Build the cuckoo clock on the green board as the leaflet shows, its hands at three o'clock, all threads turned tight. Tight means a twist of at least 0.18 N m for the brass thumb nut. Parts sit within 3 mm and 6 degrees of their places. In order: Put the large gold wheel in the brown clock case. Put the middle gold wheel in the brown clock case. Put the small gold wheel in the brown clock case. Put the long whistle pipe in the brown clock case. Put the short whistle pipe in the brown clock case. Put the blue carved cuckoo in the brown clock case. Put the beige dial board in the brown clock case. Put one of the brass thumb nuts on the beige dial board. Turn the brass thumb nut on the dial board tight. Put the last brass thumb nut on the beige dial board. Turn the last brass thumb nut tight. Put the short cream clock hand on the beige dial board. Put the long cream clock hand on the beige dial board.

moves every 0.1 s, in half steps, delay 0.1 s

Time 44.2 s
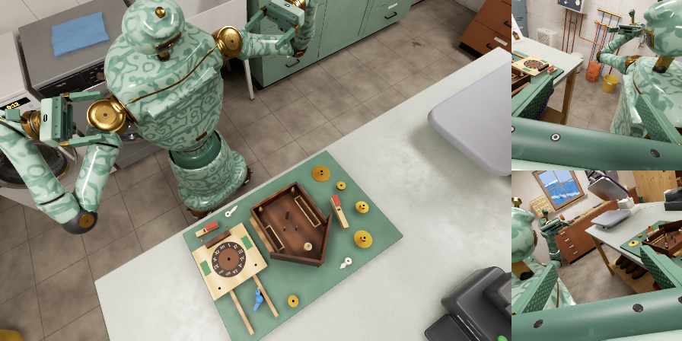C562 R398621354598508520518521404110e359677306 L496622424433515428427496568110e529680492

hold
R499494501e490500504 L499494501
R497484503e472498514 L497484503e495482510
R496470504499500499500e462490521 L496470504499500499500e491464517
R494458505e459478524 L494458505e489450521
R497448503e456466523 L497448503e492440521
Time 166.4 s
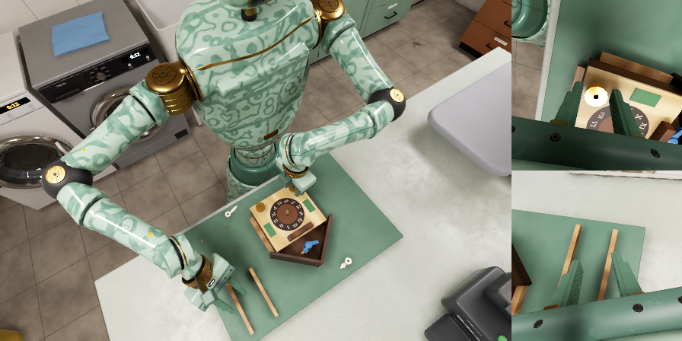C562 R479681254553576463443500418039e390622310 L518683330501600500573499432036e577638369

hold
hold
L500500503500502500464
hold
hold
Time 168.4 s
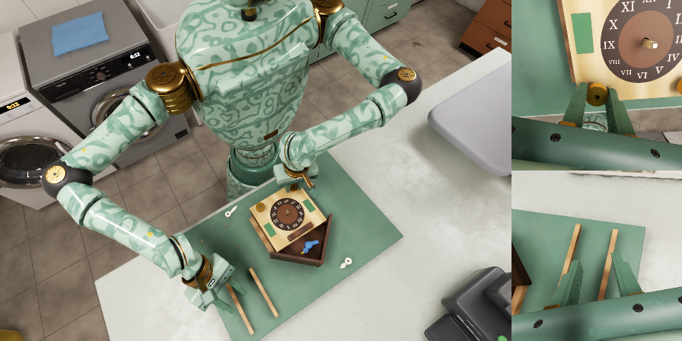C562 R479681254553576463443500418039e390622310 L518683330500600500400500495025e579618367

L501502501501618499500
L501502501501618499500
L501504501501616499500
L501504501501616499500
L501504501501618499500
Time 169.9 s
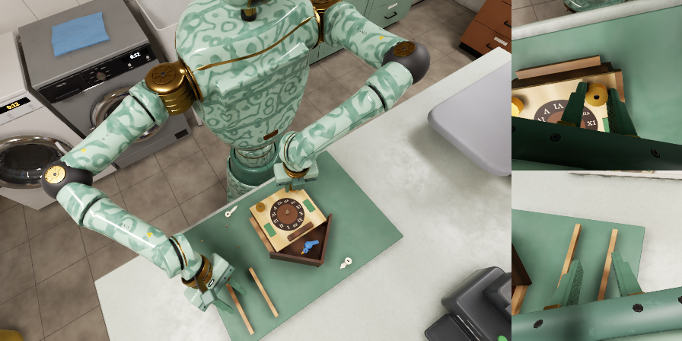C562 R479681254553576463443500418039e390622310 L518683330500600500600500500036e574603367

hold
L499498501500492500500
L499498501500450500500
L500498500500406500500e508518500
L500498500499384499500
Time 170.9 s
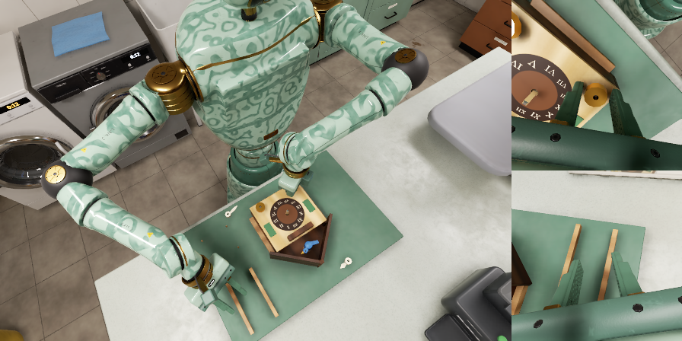C562 R479681254553576463443500418039e390622310 L518683330501600501528499596036e576608367

L500500500497382500500
L500500503500382500500
L500500503500382500500
L500498500497382500500e506528500
L500500500499382499500
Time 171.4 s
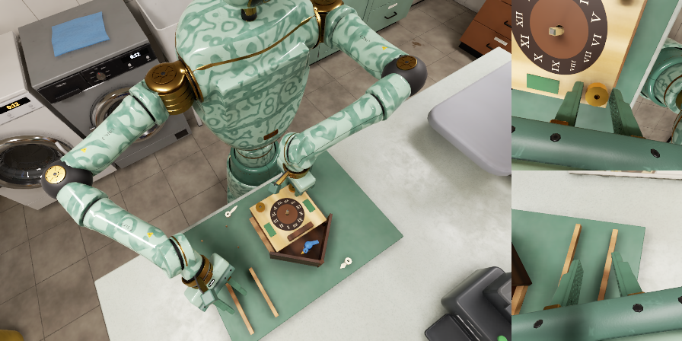C562 R479681254553576463443500418039e390622310 L518683330501600500427500569036e578614367

L500500500499382499500
L499498501499382499500
L499498501497382500500
L499498501497382500500
L500500503500382500500e503536503
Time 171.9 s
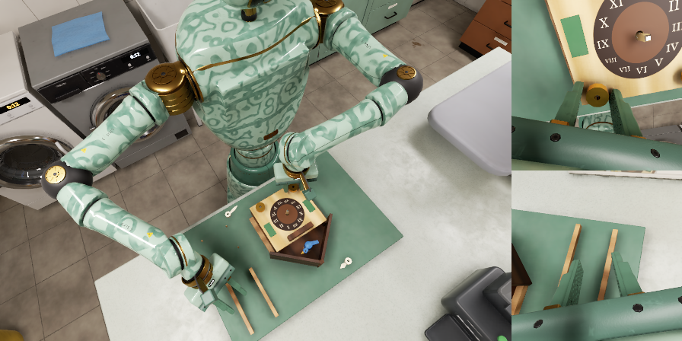C562 R479681254553576463443500418039e390622310 L518683330501600500406501466036e579621367

L500500500500382500500
L500500500499382499500
L500498500497382500500
L499500501499382501500
L499500501500382500500
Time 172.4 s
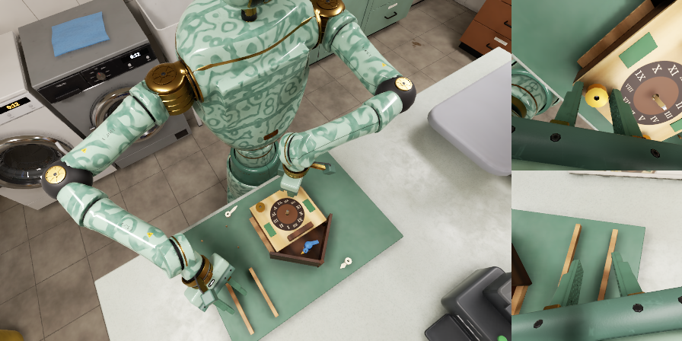C562 R479681254553576463443500418039e390622310 L518683330501600500487500401036e579630368

L500500500500382500500
L500498500499382499500
L501498501499390499500e491538505
L499500501500430500500
hold
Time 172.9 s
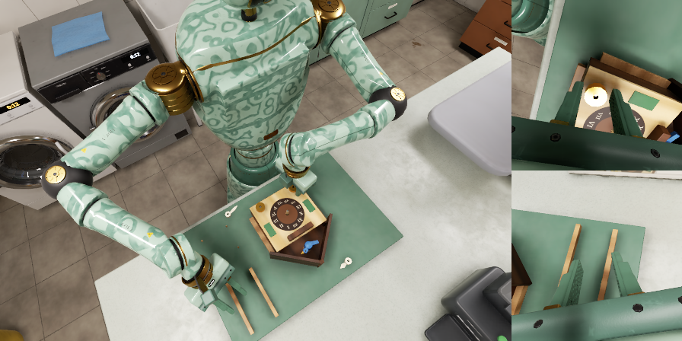C562 R479681254553576463443500418039e390622310 L518683330501600500578499438036e577639369

hold
hold
L501498501500500500464
hold
hold
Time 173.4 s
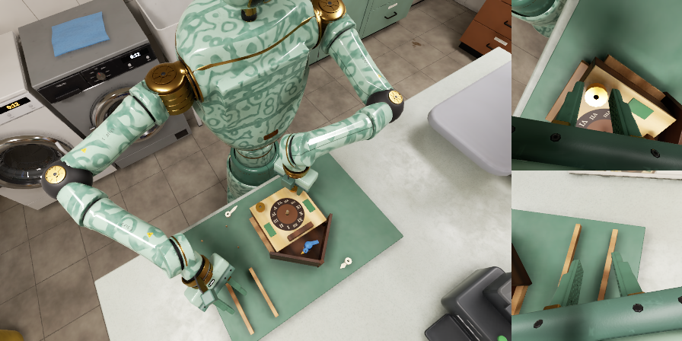C562 R479681254553576463443500418039e390622310 L518683330501600501581500441025e577639369

hold
L500500500499526499500
L500500500500574500500
L500500500500606500500
L500500500500616500500
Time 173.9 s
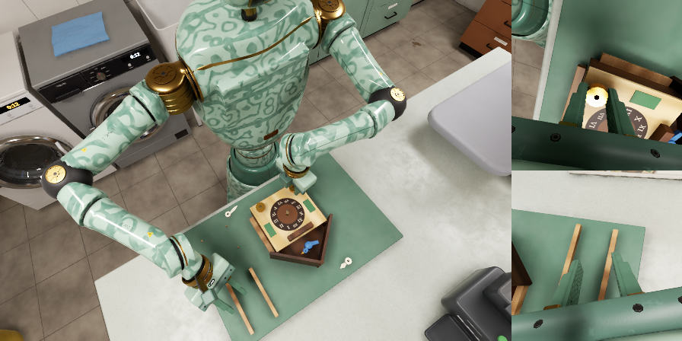C562 R479681254553576463443500418039e390622310 L518683330501600500547500412025e578635369

L499500501500618500500
L499500501501618499500
L500500503501618499500
L500500503501618499500
L500502503501618499500
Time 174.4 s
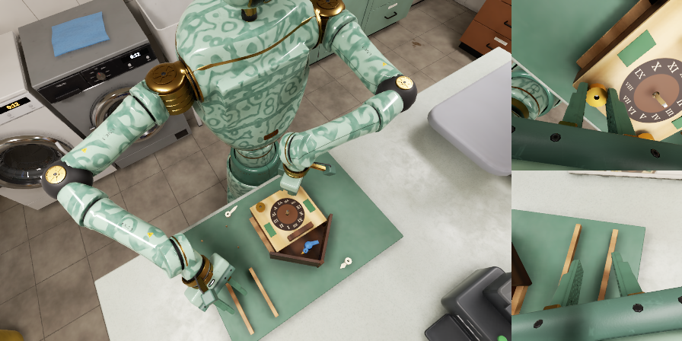C562 R479681254553576463443500418039e390622310 L518683330501600500443500418025e579625368

L500502503501618499500
L500502503501618499500e497476497
L500502503501620499500
L500502503501618499500
L500502503503618497500
